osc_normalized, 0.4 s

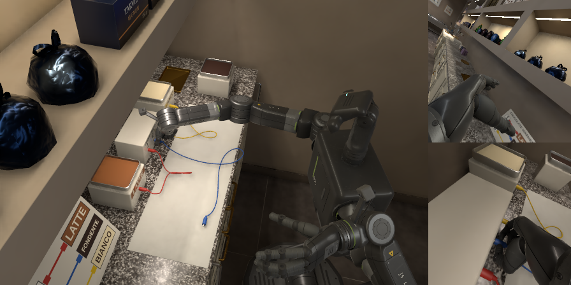R 665 -339 934, 34 13 -93, -25 -94 -22, 2, tips 17 34 106, 19 57 108, 6 45 63, -10 43 56, -22 41 51. L 365 380 1397, 92 -35 -16, -38 -90 -21, 96, tips 15 12 123, 21 -106 124, 4 -106 125, -13 -107 122, -28 -104 102. Base. Camera 518 755 2046, -6 -70 -71, -100 4 4

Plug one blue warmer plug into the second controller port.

[0.033, -0.004, -0.001, 0.008, 0.019, -0.092, 1.00, 0.000, 0.007, -0.006, 0.000, -0.007, -0.007, 0.000, 0.000, 0.000, 0.000, 0.000, 0.000, 0.000, 0.000, 0.000, -0.005, 0.003, 0.001, 0.000, 0.000, 0.000, -1.00, 0.000, 0.000, 0.000, 0.000, 0.000, 0.000, 0.000, 0.000, 0.000, 0.000, 0.000, 0.000, 0.000, 0.000, 0.000, 0.000, 0.000, 0.000]
